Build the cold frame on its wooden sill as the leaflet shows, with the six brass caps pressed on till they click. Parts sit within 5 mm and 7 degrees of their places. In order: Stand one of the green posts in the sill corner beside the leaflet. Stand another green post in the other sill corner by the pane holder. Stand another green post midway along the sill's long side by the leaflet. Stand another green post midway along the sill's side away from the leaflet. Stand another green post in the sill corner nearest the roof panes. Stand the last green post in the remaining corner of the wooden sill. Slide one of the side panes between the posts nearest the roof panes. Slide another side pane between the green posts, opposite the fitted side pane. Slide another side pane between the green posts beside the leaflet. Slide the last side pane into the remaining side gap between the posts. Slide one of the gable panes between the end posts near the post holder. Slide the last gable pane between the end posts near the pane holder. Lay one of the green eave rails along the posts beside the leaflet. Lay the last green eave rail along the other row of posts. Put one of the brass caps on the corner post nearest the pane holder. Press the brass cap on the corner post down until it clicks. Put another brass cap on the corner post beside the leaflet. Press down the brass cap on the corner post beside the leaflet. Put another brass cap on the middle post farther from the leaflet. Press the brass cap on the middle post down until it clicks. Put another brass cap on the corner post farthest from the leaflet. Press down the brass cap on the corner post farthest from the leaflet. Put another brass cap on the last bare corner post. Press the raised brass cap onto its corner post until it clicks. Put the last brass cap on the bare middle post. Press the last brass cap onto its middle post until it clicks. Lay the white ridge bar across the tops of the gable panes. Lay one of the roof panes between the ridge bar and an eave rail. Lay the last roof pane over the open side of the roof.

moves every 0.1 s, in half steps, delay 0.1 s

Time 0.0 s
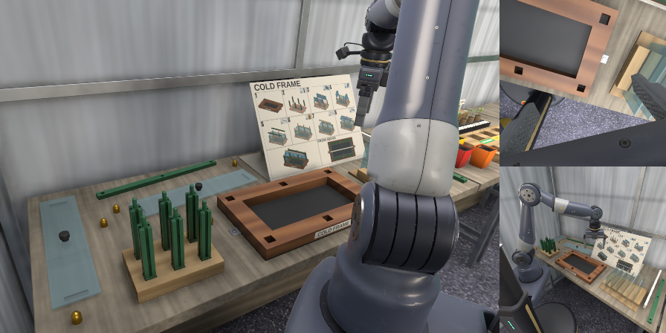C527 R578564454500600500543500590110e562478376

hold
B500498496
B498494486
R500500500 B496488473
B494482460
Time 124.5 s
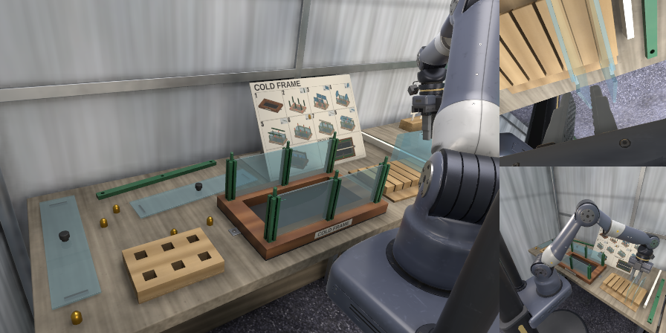C527 R645590484514596474589499545020e613495429

R500512500
hold
hold
R499498497500500500480
hold
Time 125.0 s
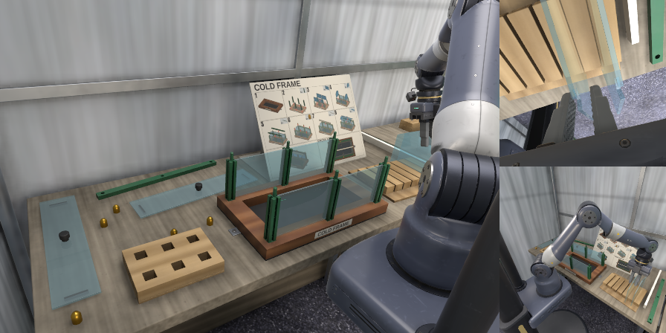C527 R645592484514596474589499545020e613496429

R501500498
hold
hold
hold
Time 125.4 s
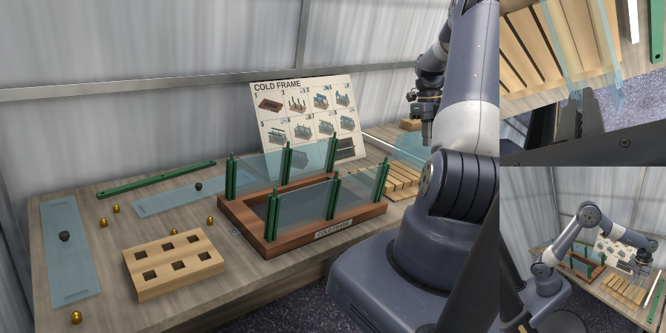C527 R645592484514596474589500545003e613496430

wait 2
R498490499
R498476499
R500460500
R499446497
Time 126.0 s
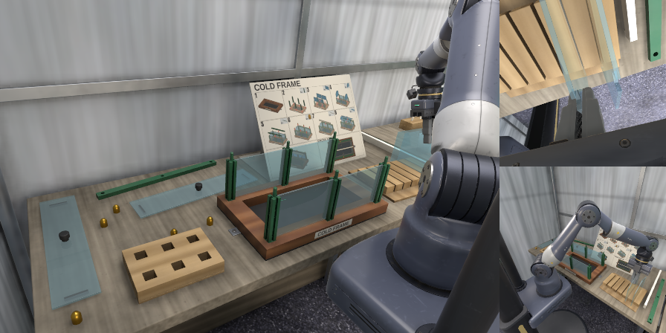C527 R645588484514596474589499545003e612495428

R496428495
R490412493
R478404486
R464406479
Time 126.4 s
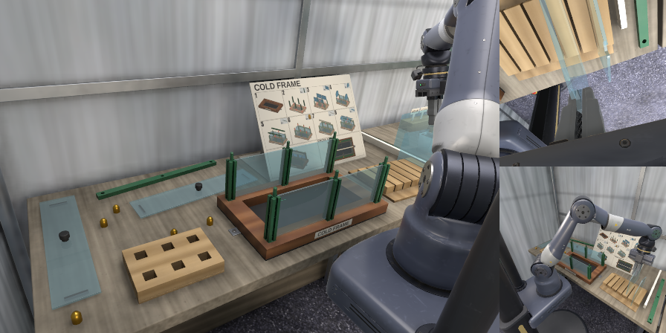C527 R643570483514596474589499545003e609489421

R447416468
R433428459
R421446453499498502500
R414462449
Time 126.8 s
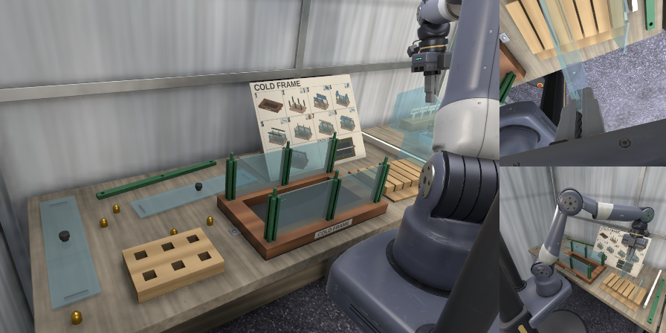C527 R629555475514596474589499546003e602481410

R408476446500498500500
R407484445500498500500
R407490445
R407492445499498502500
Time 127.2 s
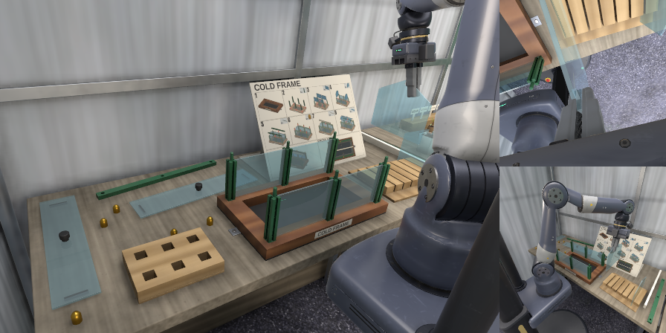C527 R608551463515596475588499547003e595476397

R406492447
R407492448
R407492448499498502500
R408492446
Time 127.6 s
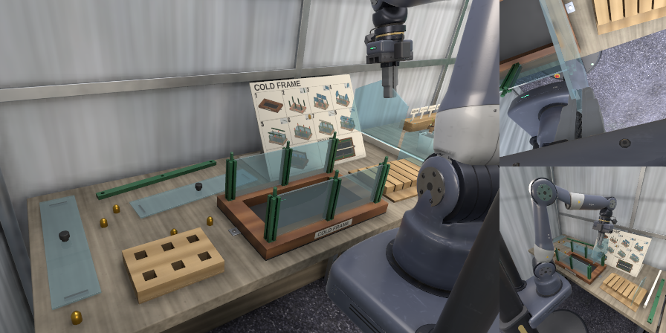C527 R588549452515596475587500548003e591473386

R410492447
R406492447500498500500
R406492447
R406492447
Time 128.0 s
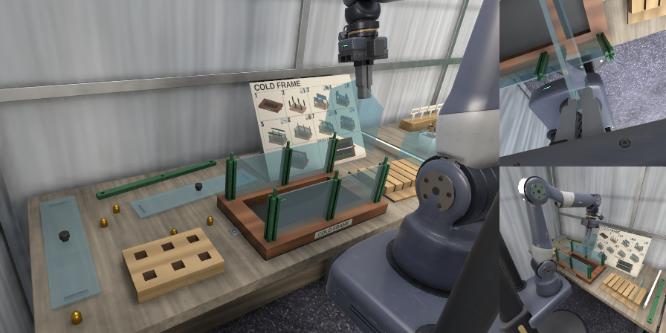C527 R567548440516596475587499550003e590473380

R407492448499498502500
R407492448
R407492448
R405494449
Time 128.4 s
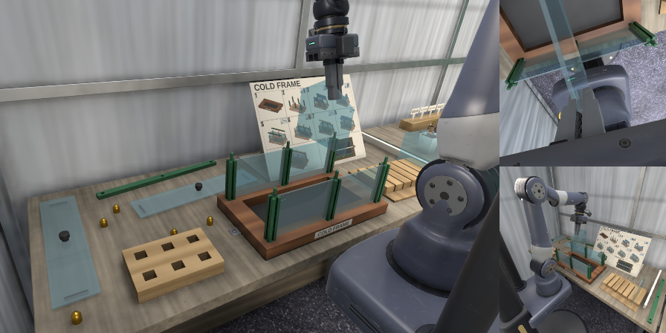C527 R547546429516596475586499551003e588473378

R405494449499500502500
R406496447
R406500447
R408506451
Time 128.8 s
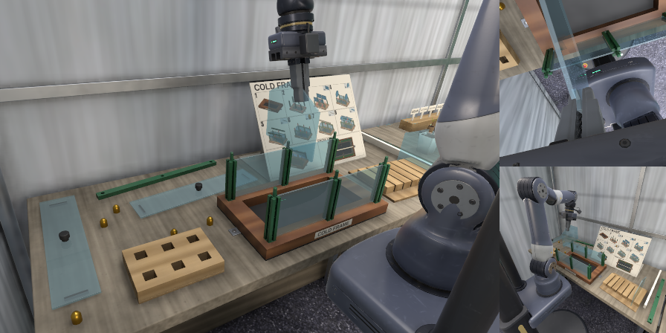C527 R527545417516596475586499551003e582473380

R417518455
R435526465
R459528479
R480526490
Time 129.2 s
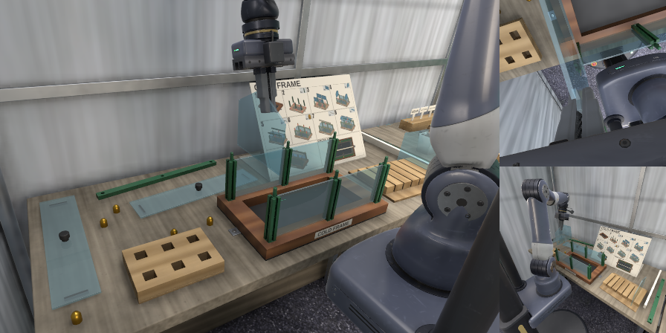C527 R512550410515596475586500551003e574475382

R495516497
hold
hold
hold
hold
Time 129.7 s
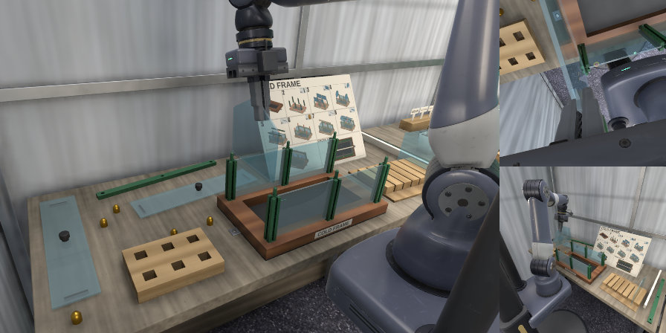C527 R512552409515596475586500551003e573475383

R504498502
R505498503
hold
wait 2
R502504501
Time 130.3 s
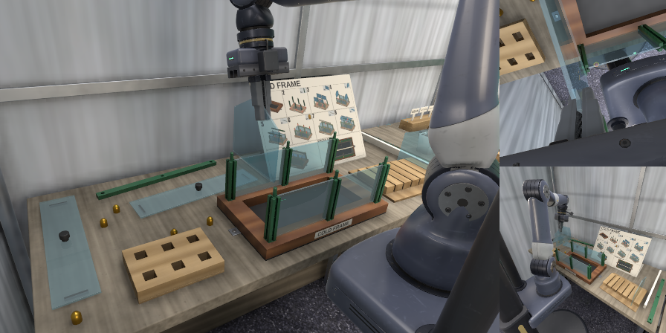C527 R512552409515596475586500551003e573475383

R503512499
R503518499
R503522499
R502524501
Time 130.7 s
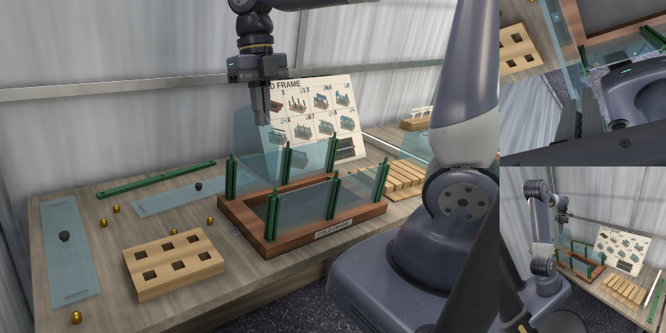C527 R512556409515596475586500551003e573475383

R502524501
R502518501
R503514499
hold
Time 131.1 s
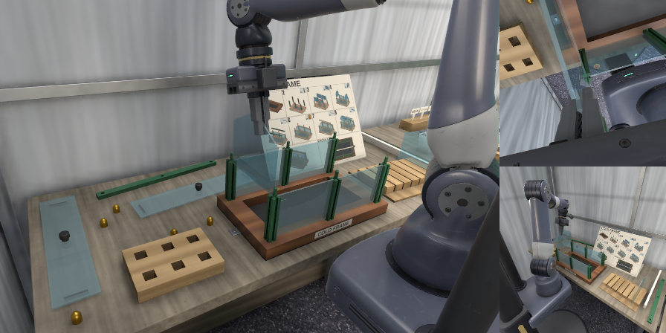C527 R512561409515596475586500551003e571476384

R502500501
hold
hold
R502514501
R502532501
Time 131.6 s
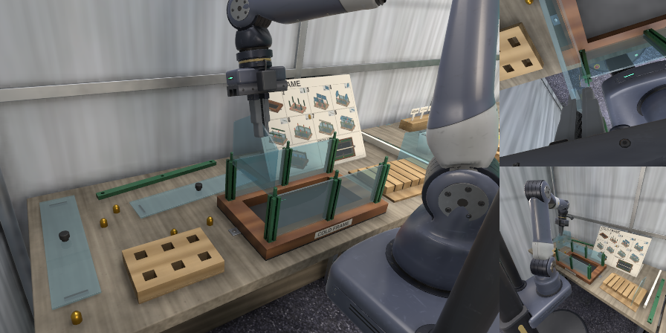C527 R512562410515596475586500551003e571476384

R502554501
R503568499
R503574499
R502570501
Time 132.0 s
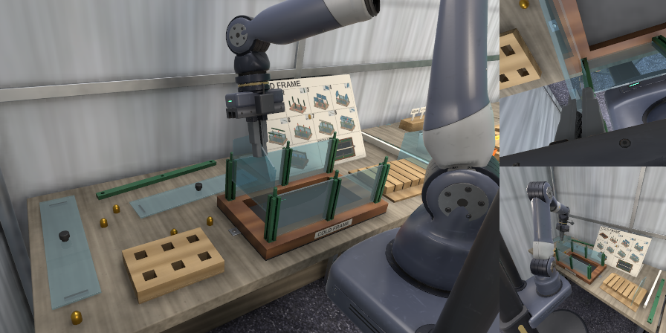C527 R512576409515596474586500551003e566478387

R502556501
R502540501
R502524501
R503512499
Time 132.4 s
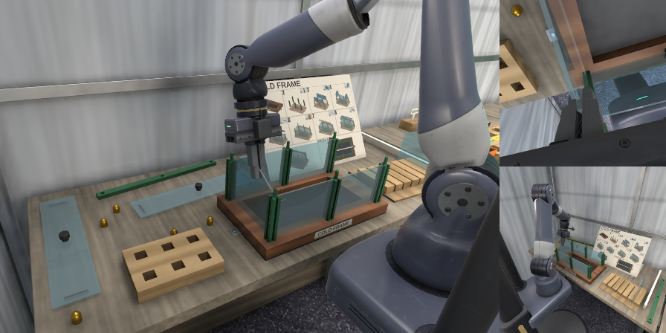C527 R512586410515596475586500551003e561480390

R503504499
hold
hold
R503502499500500500517
hold
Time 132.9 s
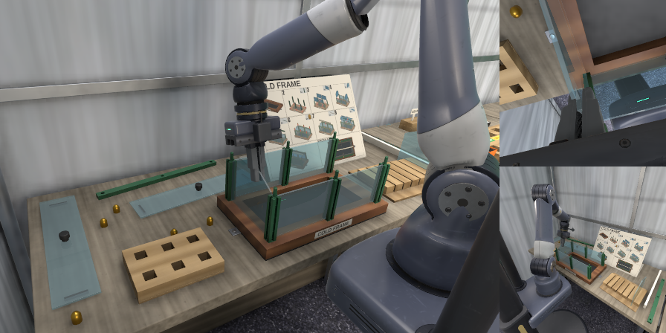C527 R512587410515596475586500551006e561480390

hold
hold
hold
R502498501
R502492501
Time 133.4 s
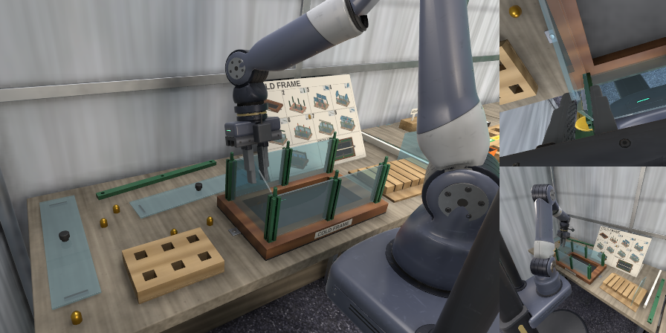C527 R512587410515596475586500551020e561480390

R502484501
R503468499
R503450499
R507432504
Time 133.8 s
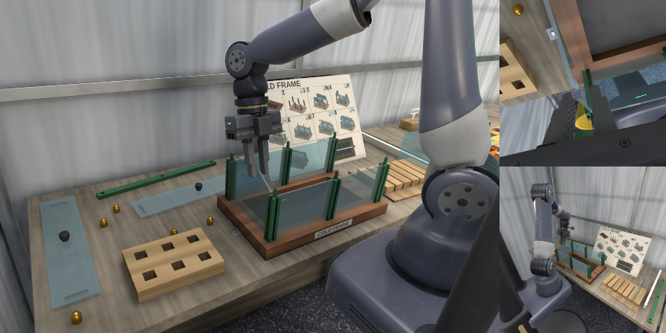C527 R512580410515596475586500551020e564479388

R516416508
R536422518
R563450535500502500500
R582478546
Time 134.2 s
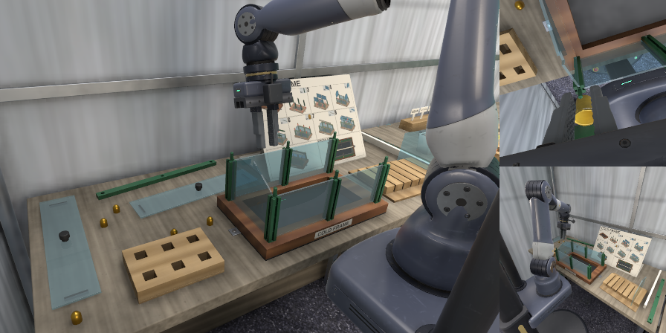C527 R519565414514596475587500550020e574475384

R592498549
R594506553
R593508552500502500500
R593510552
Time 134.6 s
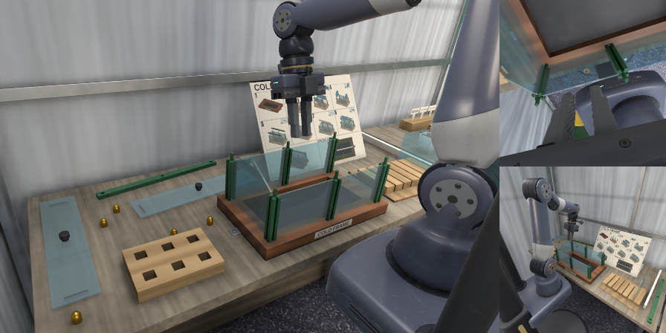C527 R539566425514596474587501549020e582474383

R593510552
R594510553501502498500
R594510553
R592510554
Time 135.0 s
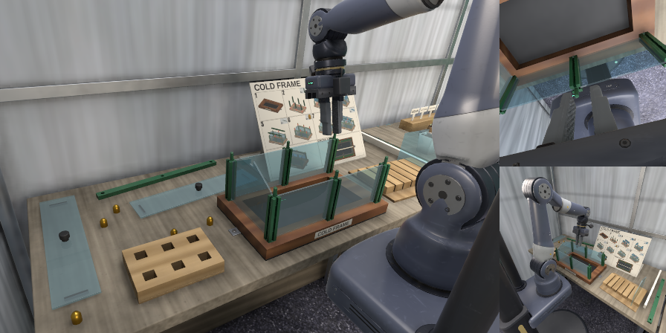C527 R559568436513596474588501548020e586473385

R593510555
R593510555501502498500
R594510553
R593510552
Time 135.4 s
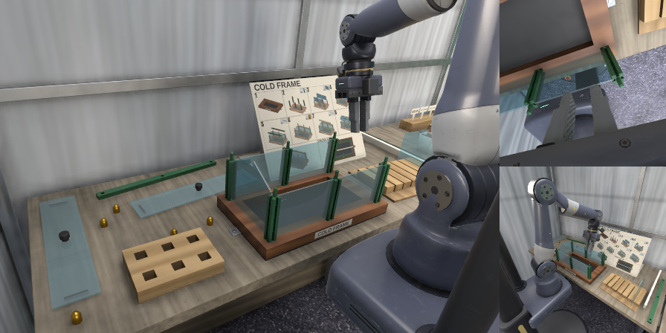C527 R580570447513596474588500547020e589474390

R594512553501502498500
R592510554
R592510554
R593510555502502501500
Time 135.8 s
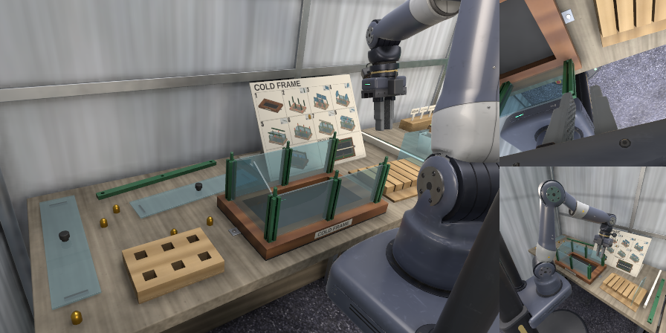C527 R600572458513596474589500546020e593477399

R593512555
R594510553501500498500
R593510555
R592510554501500498500
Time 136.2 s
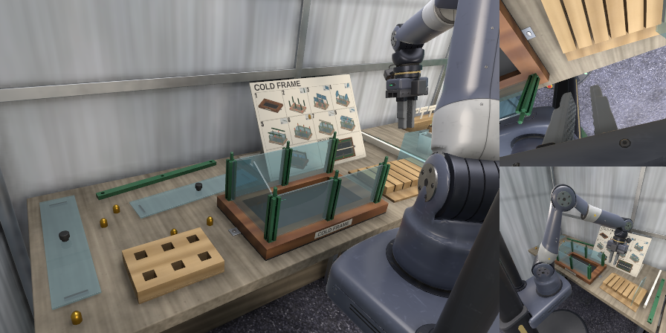C527 R620574470513596474589500545020e600481410

R593510552
R593510552
R590510553
R585512548
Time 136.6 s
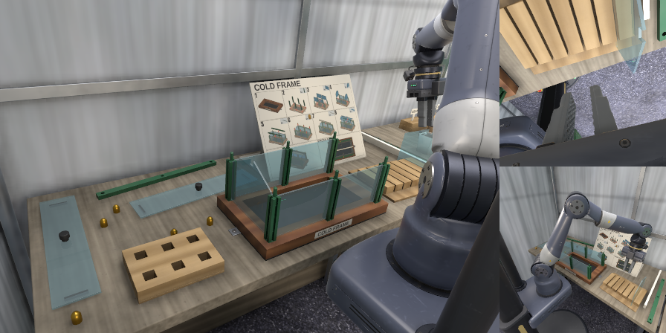C527 R640576481513596474589500545020e609489422

R572514539
R552516529
R534518517
R516514508
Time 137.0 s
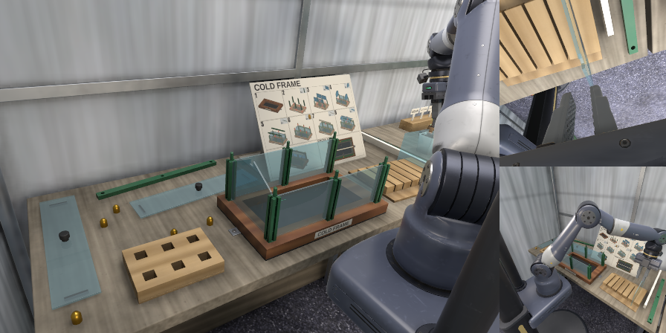C527 R653579488513596474589500545020e616496429

R505506503
hold
hold
hold
hold
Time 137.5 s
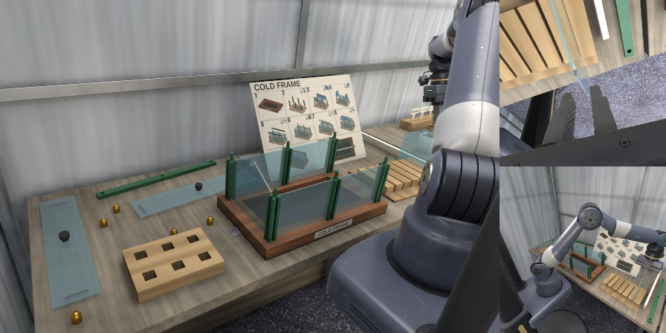C527 R653580489513596474589500545020e616497430

R497498496
hold
R497498496
hold
hold
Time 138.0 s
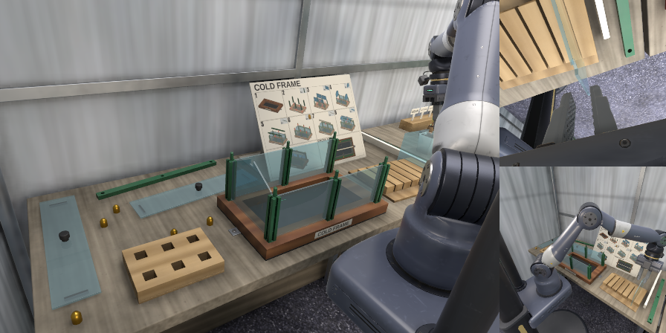C527 R653580488513596474589500545020e616497429

hold
R500514500
R500530500
R499542497
R499546497
